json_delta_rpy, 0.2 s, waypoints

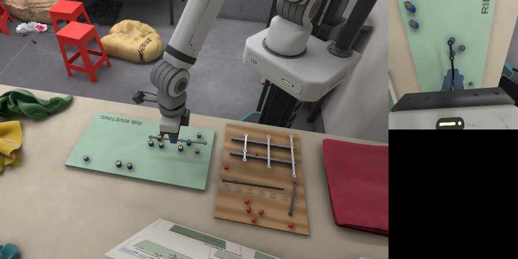R 617 40 66, 0 0 -100, -73 -68 0, 4. Base. Camera 869 408 650, -42 -47 -77, -76 65 2

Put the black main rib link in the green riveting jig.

{"arm": {"position": {"x": 2.3, "y": -2.9, "z": -6.3}, "rotation": {"roll": 0.0, "pitch": -0.5, "yaw": -3.5}, "grip": 0.00}, "base": {"forward": -0.1, "left": 0.0, "turn_left": 0.0}}
